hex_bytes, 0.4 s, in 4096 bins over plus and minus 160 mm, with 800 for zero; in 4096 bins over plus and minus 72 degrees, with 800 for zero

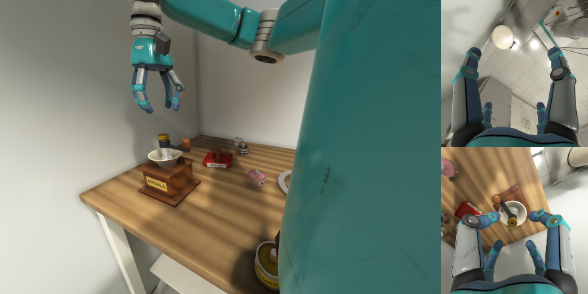R -145 42 359, 0 100 0, -99 -1 17, 65, tips 0 -39 123, 39 0 123, 0 39 123, -39 0 124. L -461 -32 -380, 0 100 0, 51 0 86, 126, tips 0 73 123, 73 0 123, 0 -73 123, -73 0 123. Base. Head -59 22. Camera 1159, 0 38 92, 100 0 0

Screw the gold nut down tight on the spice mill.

8C07826ED8008008007B4800800800800800800800800800800800800800800800800800800000800800800800800800800800800800800800800800800800800
